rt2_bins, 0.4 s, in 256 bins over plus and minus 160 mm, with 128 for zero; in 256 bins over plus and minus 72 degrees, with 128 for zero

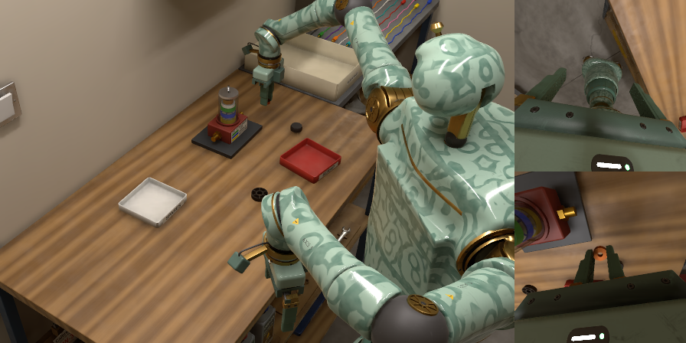R 218 -730 99, 1 0 -100, -65 -76 -1, 21. L 399 101 237, 0 0 -100, 0 -100 0, 110. Base. Camera 628 762 1118, -20 -74 -64, -97 22 4

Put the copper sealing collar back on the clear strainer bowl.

0 168 140 179 128 128 145 226 128 128 128 128 128 128 0 128 128 128
